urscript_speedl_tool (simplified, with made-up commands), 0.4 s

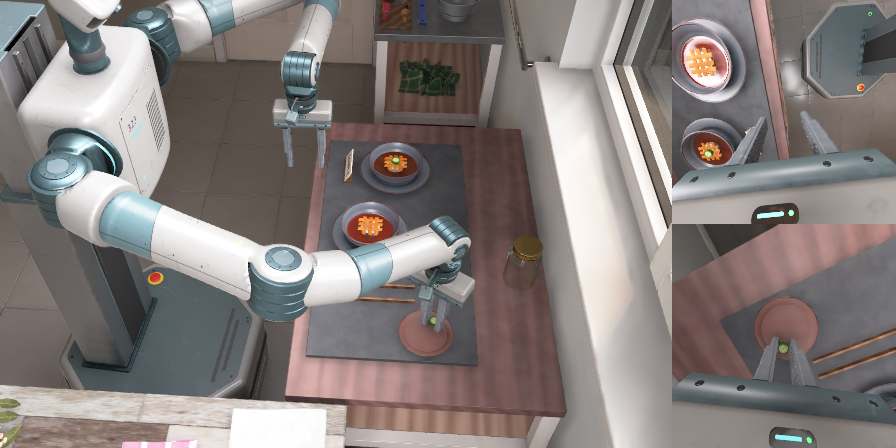R 190 1225 834, 0 100 0, -81 0 59, 21. L -85 1133 1233, 1 100 -1, -100 1 7, 62. Base. Camera 1255, -1 74 67, 100 1 0

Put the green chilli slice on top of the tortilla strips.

right: speedl(in_tool([0.000, 0.000, 0.000, 0.00, 0.00, 0.00]), a=5)
right: rq_move(217)
left: speedl(in_tool([-0.007, 0.012, 0.005, 0.00, -0.01, 0.00]), a=5)
left: rq_move(131)
set_base([0.000, 0.000, 0.000])
